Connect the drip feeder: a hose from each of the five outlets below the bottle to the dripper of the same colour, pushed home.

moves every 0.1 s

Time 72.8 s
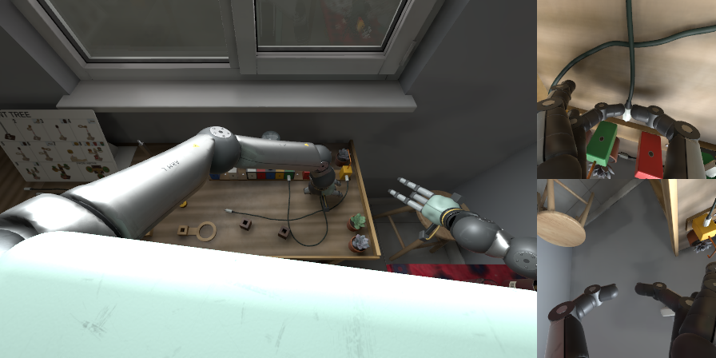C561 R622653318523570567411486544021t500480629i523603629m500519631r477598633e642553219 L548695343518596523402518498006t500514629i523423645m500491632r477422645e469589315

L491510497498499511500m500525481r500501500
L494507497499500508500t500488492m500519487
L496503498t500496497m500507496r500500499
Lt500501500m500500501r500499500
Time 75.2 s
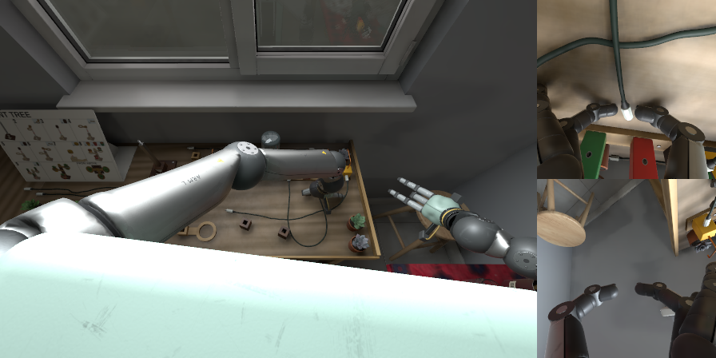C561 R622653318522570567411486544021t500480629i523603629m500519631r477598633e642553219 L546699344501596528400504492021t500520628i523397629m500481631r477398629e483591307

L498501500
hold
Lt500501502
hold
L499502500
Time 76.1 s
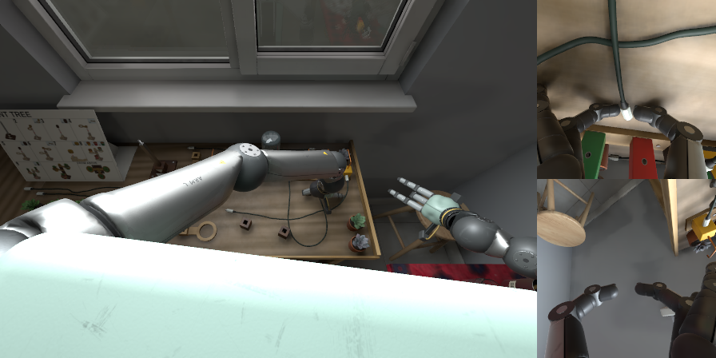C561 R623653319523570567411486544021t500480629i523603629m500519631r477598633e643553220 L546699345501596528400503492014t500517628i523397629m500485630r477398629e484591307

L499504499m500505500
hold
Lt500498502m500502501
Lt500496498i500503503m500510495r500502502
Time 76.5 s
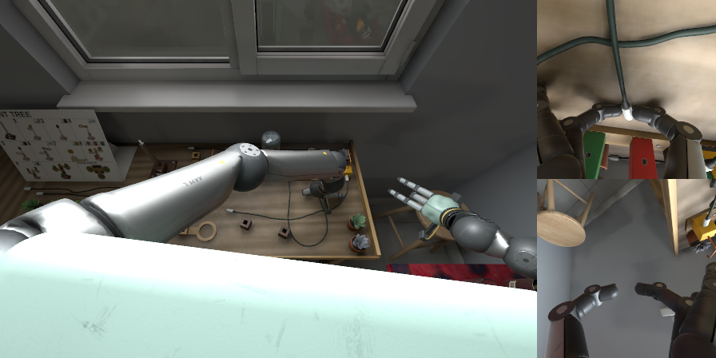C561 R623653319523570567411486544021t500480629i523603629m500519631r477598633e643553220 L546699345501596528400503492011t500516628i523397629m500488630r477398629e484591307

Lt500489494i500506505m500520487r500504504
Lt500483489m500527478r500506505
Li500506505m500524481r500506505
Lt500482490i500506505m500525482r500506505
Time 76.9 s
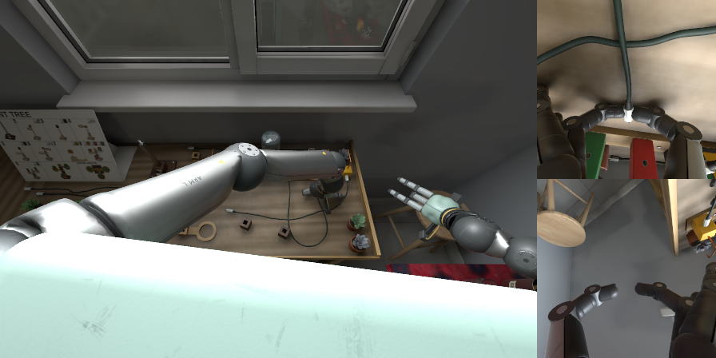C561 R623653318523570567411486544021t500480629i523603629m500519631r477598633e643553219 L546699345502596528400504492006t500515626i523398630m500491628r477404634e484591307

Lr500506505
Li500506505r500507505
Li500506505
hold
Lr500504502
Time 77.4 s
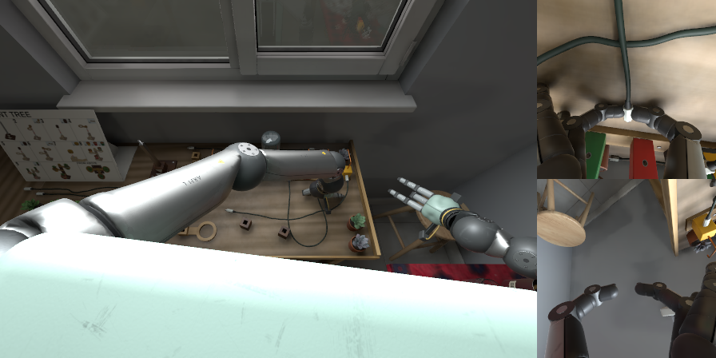C561 R623653318523570567411486544021t500480629i523603629m500519631r477598633e643553219 L546699345502596528400504493005t500514626i523399630m500491628r477413641e484591307

Li500506505r500505503
hold
Lr500505503
hold
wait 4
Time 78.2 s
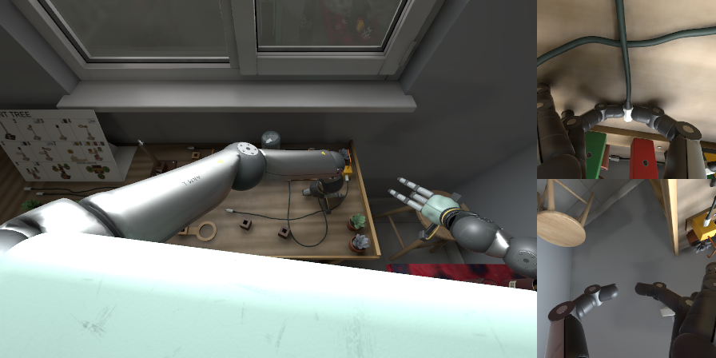C561 R623653318523570567411486544021t500480629i523603629m500519631r477598633e643553220 L547699345503596528400505493005t500514627i523400631m500491628r477415642e483591307

L499492499500500498500
L500486500500500495500
L501485501500501491500t500484490i500506505m500524483
L503486500500501486500t500488493i500507505m500520488r500502501
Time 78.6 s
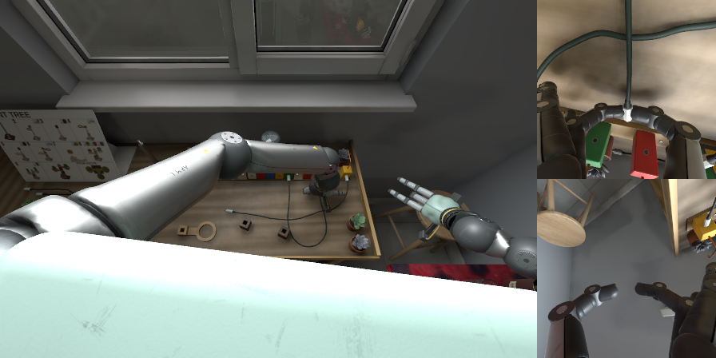C561 R622653318522570567411486544021t500480629i523603629m500519631r477598633e642553219 L547695345513595528401515494005t500514627i523405636m500491629r477418644e475590312

L505488500500501484500t500491495m500515492r500503501
L507489502500502483500t500491496i500507504m500516492r500502501
L509491504499503482500t500488494i500506504m500519488
L511493505498503482500t500486492i500506504m500522485r500501500
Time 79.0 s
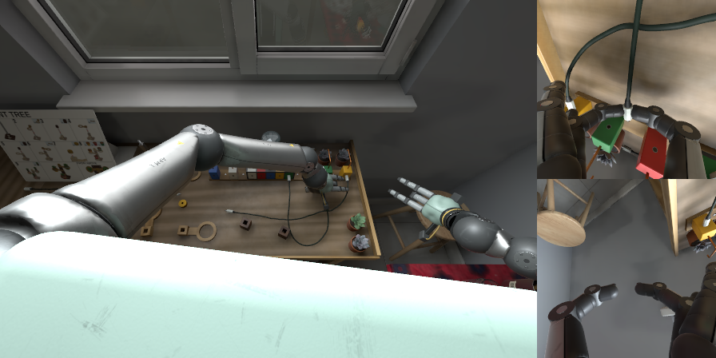C561 R623653318523570567411486544021t500480629i523603629m500519631r477598633e643553219 L552691346537589526408539496006t500514628i523413641m500490630r477420645e460590318

L512495506498504483500t500484491i500506503m500524482e482504502
L512496506499504484500t500483489i500501501m500526479e487505500
L509497506499503487500t500482488m500529477r500501500e491506498
L506499503499503490500i500500499e494506497
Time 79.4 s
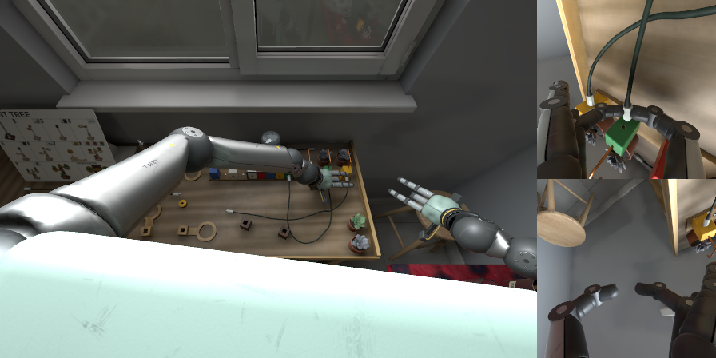C561 R623653318523570567411486544021t500480629i523603629m500519631r477598633e643553219 L558689349556580522418557499005t500514628i523415642m500491630r477422645e453593318

L503498502t500483489i500498498m500527479r500501501
L500499500500500498500t500486491i500499499m500523484r500503501
Lt500490494i500505502m500518489r500506502
Lt500492496m500515492r500503501
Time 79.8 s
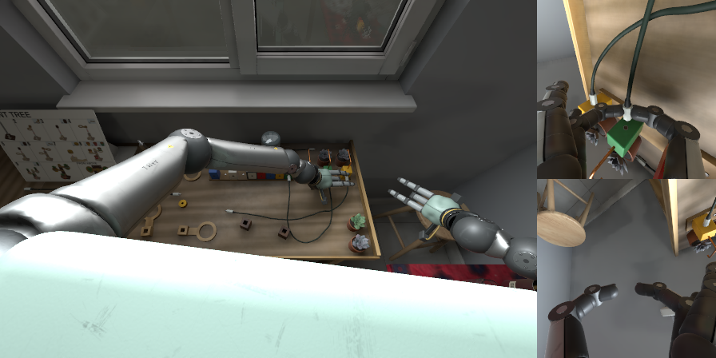C561 R623653318522570567411486544021t500480629i523603629m500519631r477598633e643553219 L558689349558578522420560500006t500514628i523417643m500491630r477426646e452594318

Li500505503m500515491
L499499500t500491495i500504501r500497499
L498499502501503500500
L498498504502505500500i500501500
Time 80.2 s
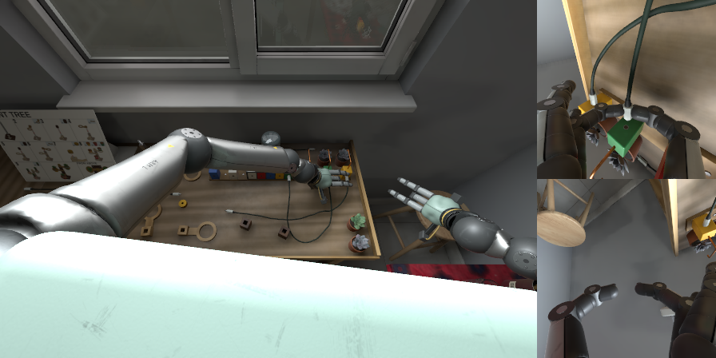C561 R623653318523570567411486544021t500480629i523603629m500519631r477598633e643553219 L558689350559578521420560501006t500514629i523423645m500490631r477424646e453593318

L498498505503506499500
L498499505503506499500
L498499506
L499499506
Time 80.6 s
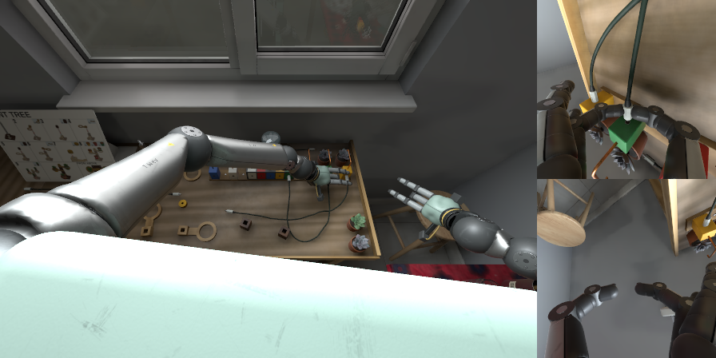C561 R623653318523570567411486544021t500480629i523603629m500519631r477598633e643553219 L558689353561577519421560510006t500514629i523422645m500490631r477424646e453592319

L499499504
L499499503
L499498503
L498498504
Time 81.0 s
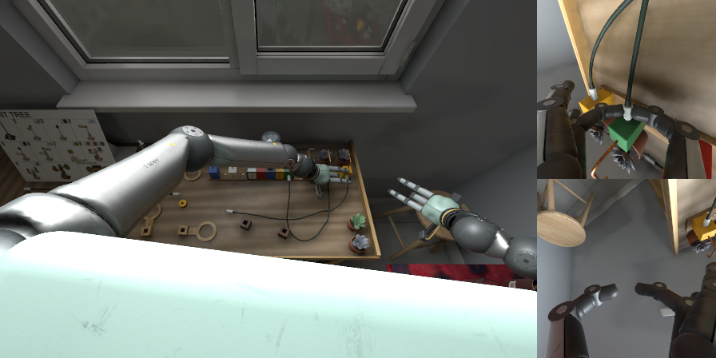C561 R623653318523570567411486544021t500480629i523603629m500519631r477598633e643553219 L558689354561577519421560510006t500514629i523422645m500491631r477424646e454592319

Lt500489493i500501500m500518488r500499499
Lt500487492m500520486
Lt500485491m500523483
Lt500484489m500525480r500499500
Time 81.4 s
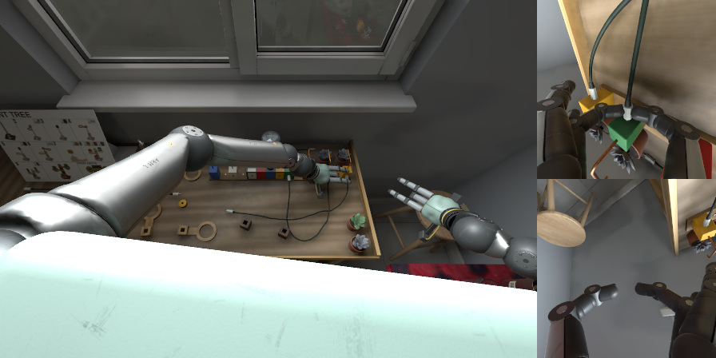C561 R623653318523570567411486544021t500480629i523603629m500519631r477598633e643553219 L558689354561577519421560510005t500514628i523423645m500491630r477423645e454592319

Lt500481486m500528476
L498499503t500481487
L498498505m500528477
L498498506
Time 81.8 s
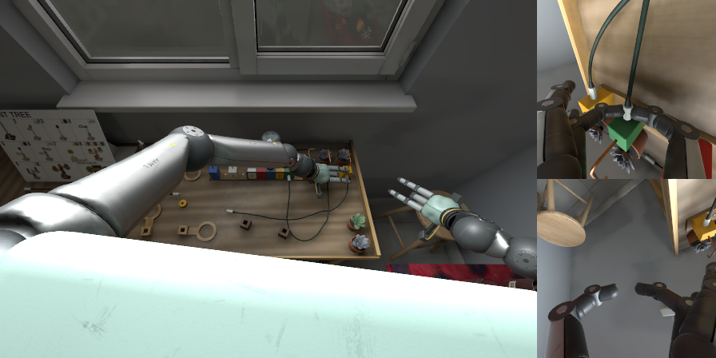C561 R623653318523570567411486544021t500480629i523603629m500519631r477598633e643553219 L558689355561577519421560510005t500514628i523423645m500491630r477422645e454592319

L498498507
L498498508
L498498509
L498497510
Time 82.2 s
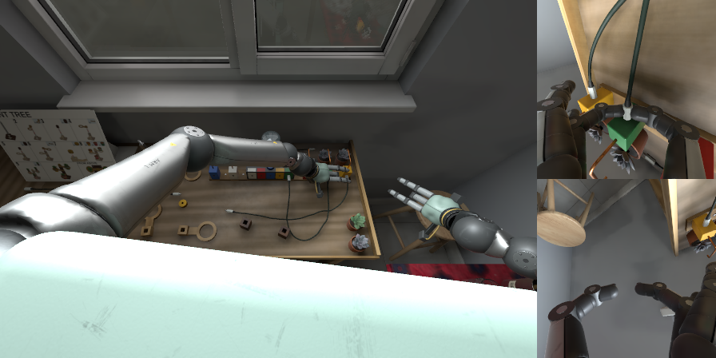C561 R623653318523570567411486544021t500480629i523603629m500519631r477598633e643553220 L558689356561577518421560510005t500514628i523423645m500491630r477422645e454592319

L498497511
hold
hold
L498497511
L498497512
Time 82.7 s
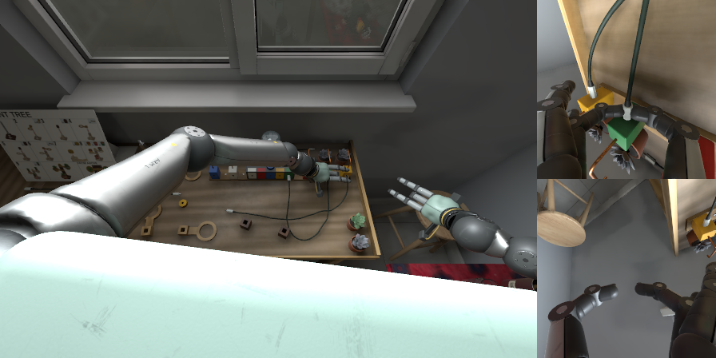C561 R623653319523570567411486544021t500480629i523603629m500519631r477598633e643553220 L558689357561577519421560509005t500514628i523423645m500491630r477422645e455592319

L498497512
hold
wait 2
L498498505
L499498502
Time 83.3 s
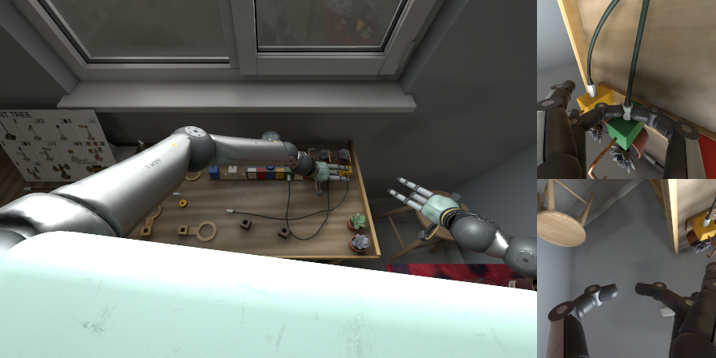C561 R622653319522570567411486544021t500480629i523603629m500519631r477598633e643553220 L558689357561577519421560509005t500514628i523423645m500491630r477422645e455592319

L499499499
L499499497
hold
Lt500484489i500501501m500524482r500502501
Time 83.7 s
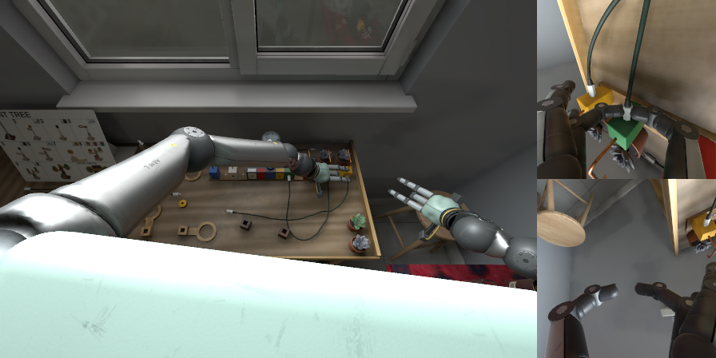C561 R623653318523570567411486544021t500480629i523603629m500519631r477598633e643553219 L558689356561577520421560509005t500514628i523423645m500491630r477422645e454593318

Lt500488492i500504502m500520487r500505502
Lt500491495m500515492
Lt500493496i500502501m500512494r500502501
Lt500497499i500499499m500505498r500498499
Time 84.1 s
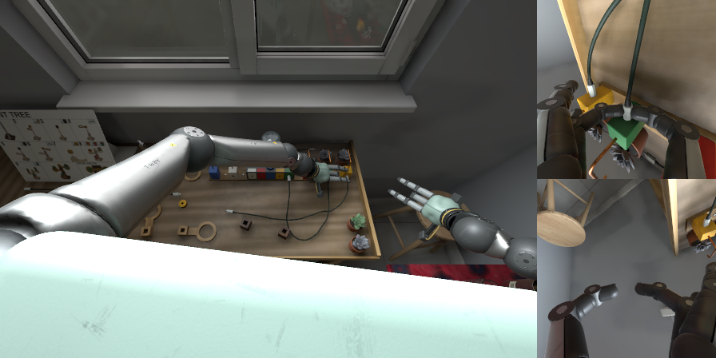C561 R623653318523570567411486544021t500480629i523603629m500519631r477598633e643553219 L558689356561577520421560509006t500514629i523426647m500490631r477426647e454592318

Lt500500499i500497499m500501500r500497499
Lt500500499m500500499
Lt500501499
Lm500500499
Lt500503500m500498499
Lt500507500i500492496m500492499r500491496
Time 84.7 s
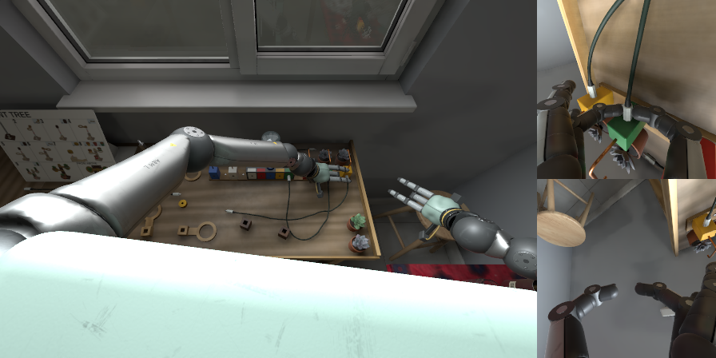C561 R623653318523570567411486544021t500480629i523603629m500519631r477598633e643553219 L558689355561577519421560509010t500516628i523423645m500488631r477423646e454592318

L499499499t500508501i500486492m500491499r500486492
Lt500504501i500484491m500494500r500484491
Lt500501500i500485490m500498500r500487491
Lt500498500i500488491r500487491
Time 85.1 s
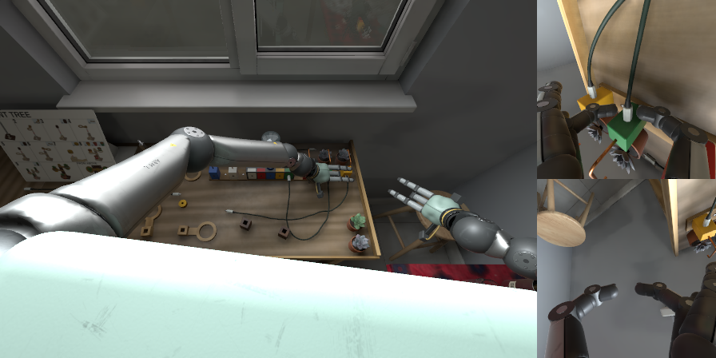C561 R623653318523570567411486544021t500480629i523603629m500519631r477598633e643553219 L558689355561577519421560509024t500522629i523409638m500481630r477410639e454593318

L498498498i500491493r500490492
L494491492i500494495
L488482485e480489510
L480474477501497501500r500497497
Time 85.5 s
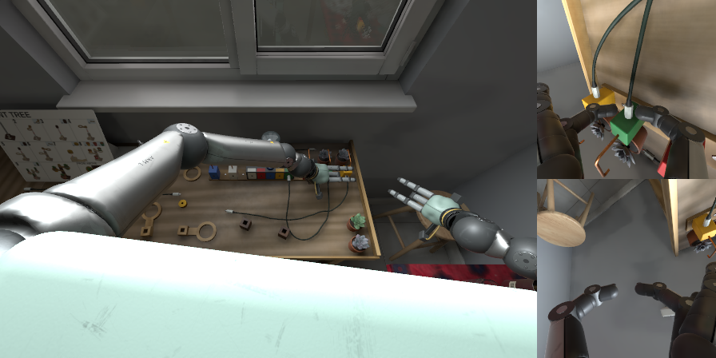C561 R622653318522570567411486544021t500480629i523603629m500519631r477598633e642553219 L555686352561577520421560509021t500520629i523399630m500481630r477400632e449590320

L474473471501493503500i500499499
L465484470501486505500
L456495472502480508500e473504497
L451502475501477509500e478508494
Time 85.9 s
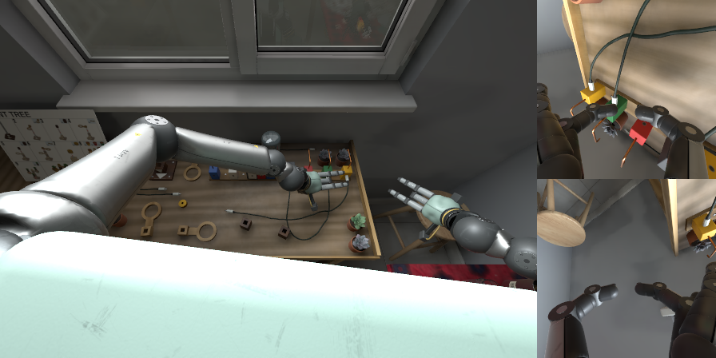C561 R623653318523570567411486544021t500480629i523603629m500519631r477598633e643553219 L544679342552580529417555498021t500520629i523398629m500481630r477400632e435588322

L450502479501477509500e483512492
L449503481500477510500e486518488
L449502483500476510500e489526483
L451501486499476510500e493533477
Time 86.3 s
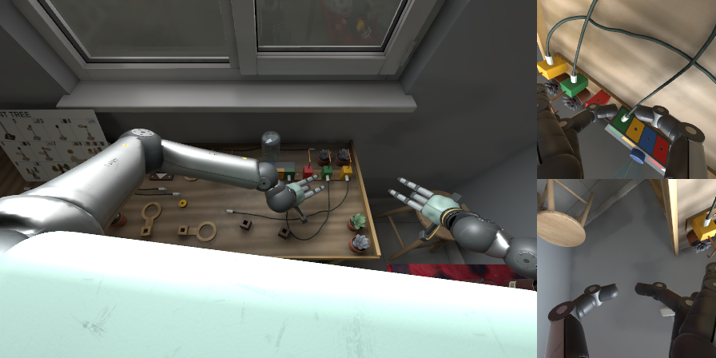C561 R623653318522570567411486544021t500480629i523603629m500519631r477598633e643553219 L519679332525586545417543465021t500520629i523398629m500481630r477400632e427595317

L453501489499477509500e497543467
L463500493499482507500e501543464
L477501495499489505500e505534469
L491500496499494502500e506536459
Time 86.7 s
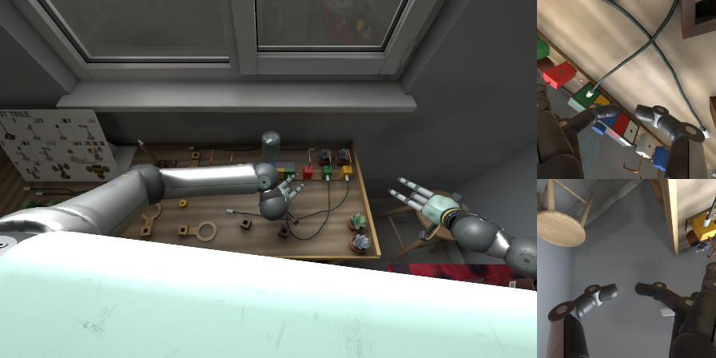C561 R623653318522570567411486544021t500480629i523603629m500519631r477598633e643553219 L504679329507588547424535446021t500520629i523398629m500481630r477400632e425611304

L491501497499494502500e502547440
L482503498499493504500e503543436
L479502497500493504500e506528449
L483501496500493503500e507517464
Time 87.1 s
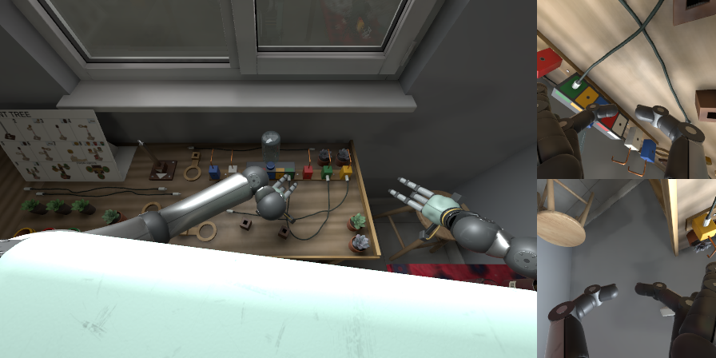C561 R623653318522570567411486544021t500480629i523603629m500519631r477598633e643553219 L498679327499589546428531438021t500520629i523398629m500481630r477400632e426627280

L485501496500493503500e507513469
L476501496499489504500e504513461
L460502494497482507500e499513452
L448503493495477508500e499509455
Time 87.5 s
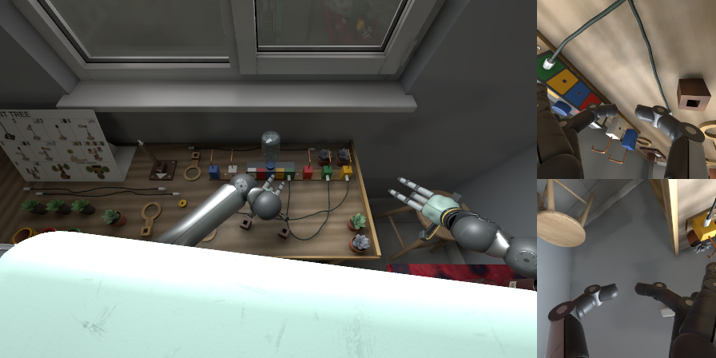C561 R623653318522571567411486544021t500480629i523603629m500519631r477598633e643553219 L487680325485590541439524425021t500520629i523398629m500481630r477400632e427633262

L445504495494476508500
L446508498493476507500
L449511501493477507500
L461516503495483505500
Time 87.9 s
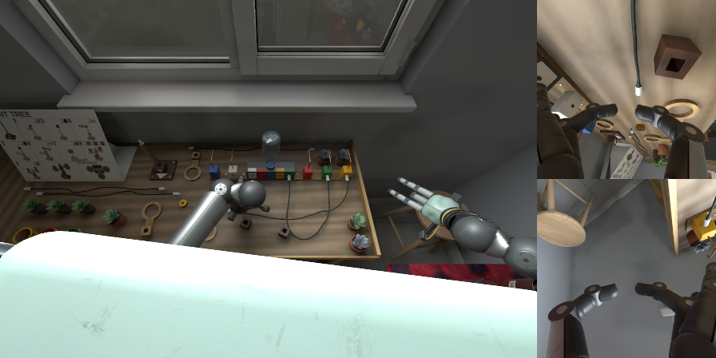C561 R623653319523570567411486544021t500480629i523603629m500519631r477598633e643553220 L466683324466590525463512408021t500520629i523398629m500481630r477400632e429635251

L479521501498491503500
L491517500
L497507499500499500500
hold
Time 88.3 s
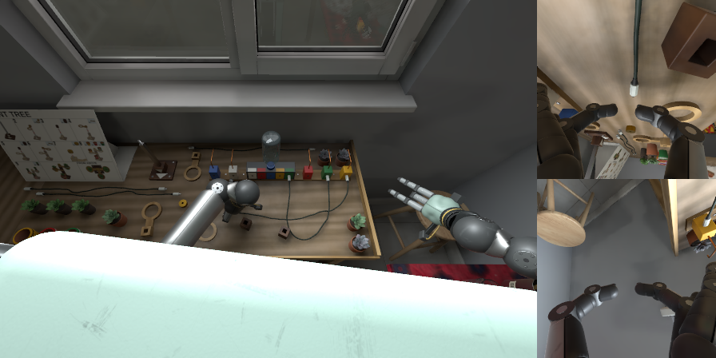C561 R623653318523570567411486544021t500480629i523603629m500519631r477598633e643553219 L458690324459590517475507403021t500520629i523398629m500481630r477400632e426634253

hold
L500500499
L501504498500498500500
L501509495500497500500
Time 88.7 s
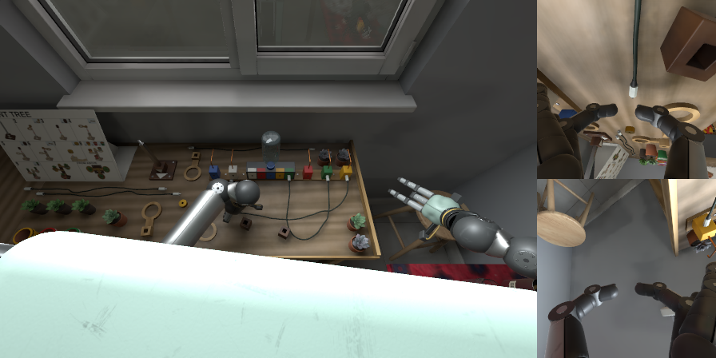C561 R623653318523570567411486544021t500480629i523603629m500519631r477598633e643553219 L458690324459590517476507403021t500520629i523398629m500481630r477400632e426634254

L501512494500497500500
L501513495501497500500
L501512497
L500510499
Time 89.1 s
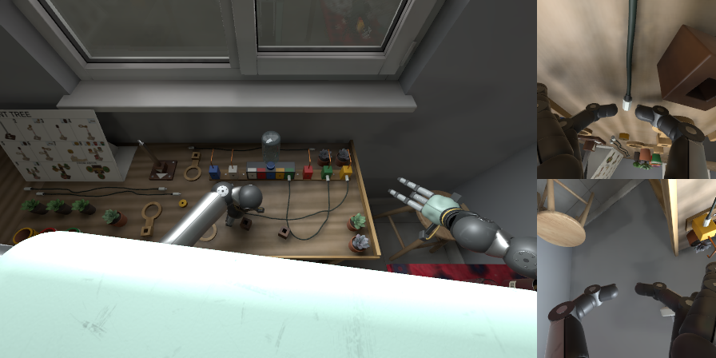C561 R623653318523570567411486544021t500480629i523603629m500519631r477598633e643553219 L459696322458589516480508402021t500520629i523398629m500481630r477400632e424633257

L499508499
L499506499
hold
hold
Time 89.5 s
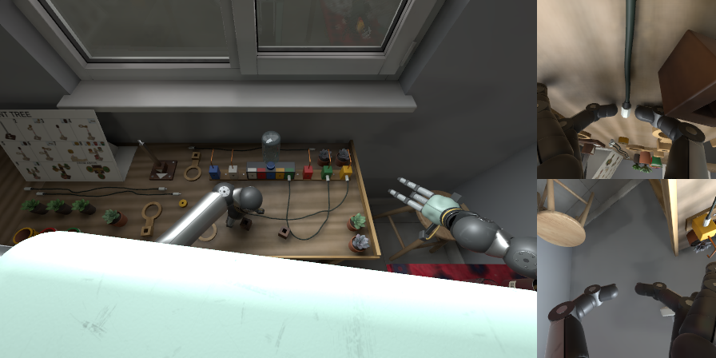C561 R623653319523570567411486544021t500480629i523603629m500519631r477598633e643553220 L459699322458589516480508402021t500520628i523398629m500481630r477400632e422633258

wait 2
L500502500
L500503500t500500501m500501500r500497497
Lt500496501m500505500
hold
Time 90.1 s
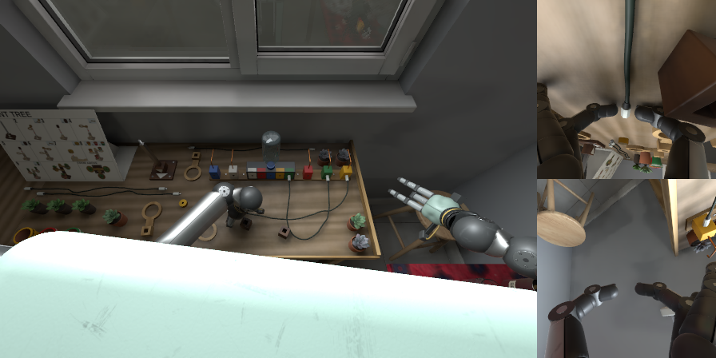C561 R623653319523570567411486544021t500480629i523603629m500519631r477598633e643553220 L459699323458589515480508402020t500520628i523398629m500482630r477400632e423633259

hold
Lm500505500r500497497
Lt500498501m500505500
hold
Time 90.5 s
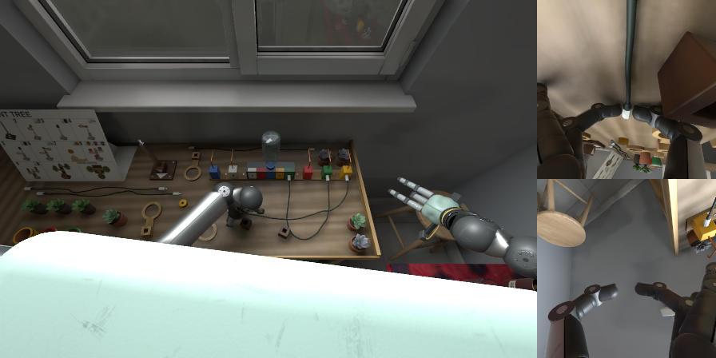C561 R623653319523570567411486544021t500480629i523603629m500519631r477598633e643553220 L459699323458589515480507402011t500517627i523398629m500488630r477401632e423633259

Lt500497501m500505500
Lt500502502m500501500
L499503500t500495498i500503503m500511493r500498498
Lt500488493i500505504m500521484r500501501
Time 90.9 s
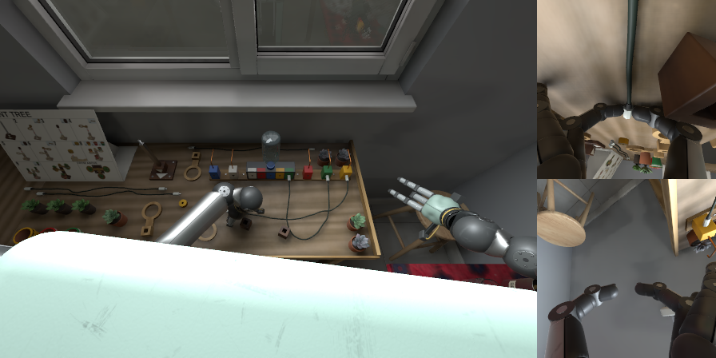C561 R623653319522570567411486544021t500480629i523603629m500519631r477598633e643553220 L459699323458589515480508402008t500516627i523398629m500490630r477401633e422633259

Lt500483489i500506505m500527477r500504503
L499503500t500483490i500506505m500526479r500506504
Lt500482490i500506505m500528478r500506505
Li500506505r500507504
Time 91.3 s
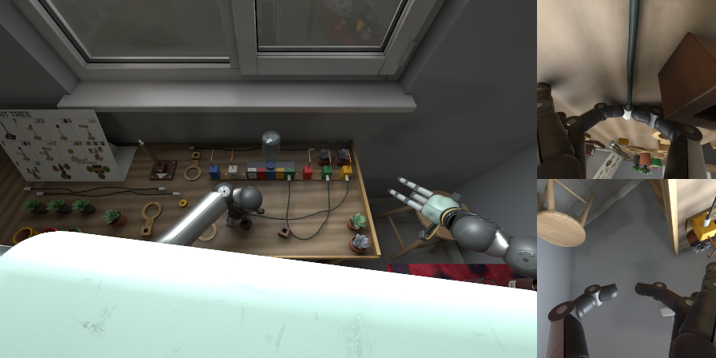C561 R623653319522570567411486544021t500480629i523603629m500519631r477598633e643553220 L459699323458590516480508402007t500515627i523400631m500490630r477406636e422633259

Li500506505r500507504
Li500506505m500528477r500507504
L499498500500500500500r500507504
L499490500t500482489i500506505r500507504
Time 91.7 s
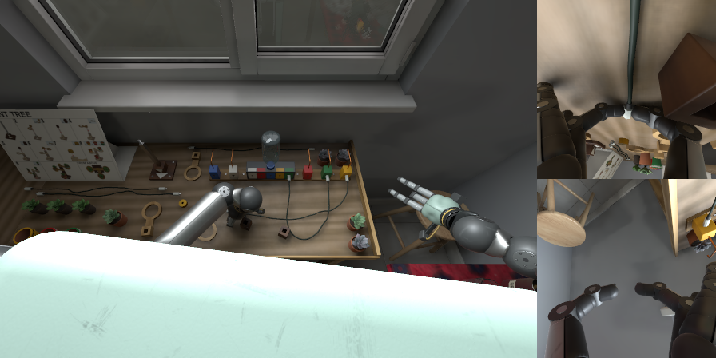C561 R623653319523570567411486544021t500480629i523603629m500519631r477598633e643553220 L459699323459590516480509402006t500515628i523402633m500491631r477415642e422633259

L500481500500502500500i500508506m500528476r500506503
L505474502501507499500t500485490i500507505m500525480r500505502
L510471505503512498500t500488493i500507505m500520485r500506502
L512476507504515498500t500492496m500515490r500505502
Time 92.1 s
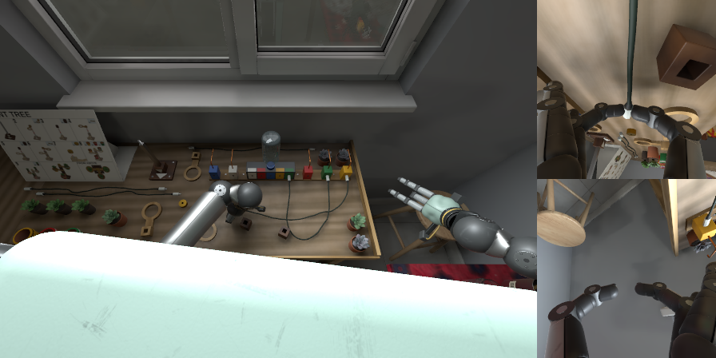C561 R623653318522570567411486544021t500480629i523603629m500519631r477598633e643553219 L462689324462590522471511405006t500515628i523411640m500491631r477422645e424634254

L514483508504517498500i500502501
L514487509504517497500r500501500
L514488508504517496500t500491495i500499499m500516489r500499500
L514487508504517496500t500489494i500497498m500518487r500498499
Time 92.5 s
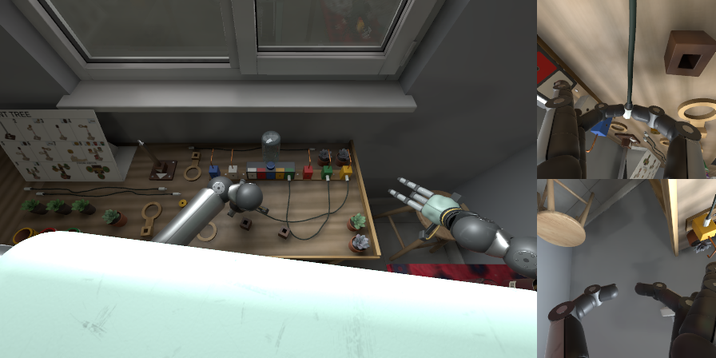C561 R623653318523570567411486544021t500480629i523603629m500519631r477598633e643553219 L468682328473590536448518416006t500515628i523416643m500491631r477425646e420632257

L515488507503517495500t500487492m500521484
L515488508503517495500t500485490i500495497m500524481
L515489508503518495500t500484489m500526479r500499500
L516490508503518495500t500482488m500528476
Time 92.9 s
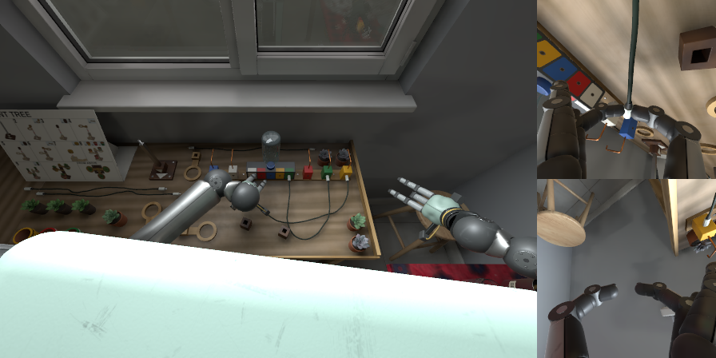C561 R623653319522570567411486544021t500480629i523603629m500519631r477598633e643553219 L475678332487589544432525431006t500515628i523414642m500491631r477423645e412628267

L517490507502518495500
L517492506502517494500t500480487m500530475
L517494506501517494500
L517497507501517494500
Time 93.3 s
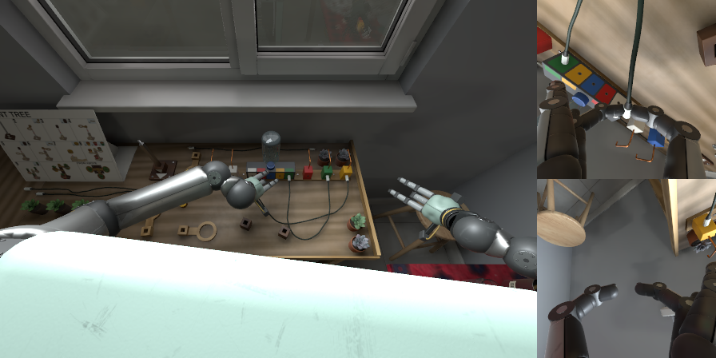C561 R623653318523570567411486544021t500480629i523603629m500519631r477598633e643553219 L484674336508587548417533454006t500514629i523412640m500490631r477422645e399613287

L520499506501517493500
L522502506502517493500
L524506506503517492500
L528513506503517491500
